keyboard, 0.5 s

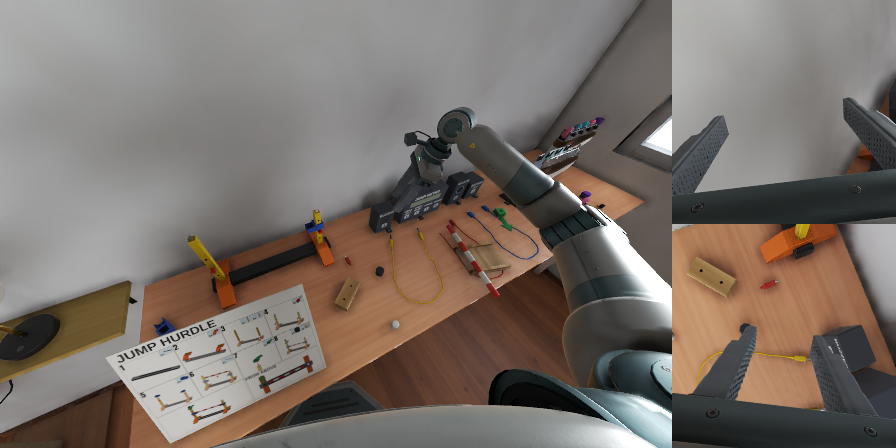R 193 478 526, -34 94 4, 9 0 100, 60. L -548 161 242, 41 13 90, 89 16 -43, 128. Base. Head -9 48. Camera 789, 0 75 67, 100 0 0

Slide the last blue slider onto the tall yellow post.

L> d56 f42 w49 k12 e3 l8
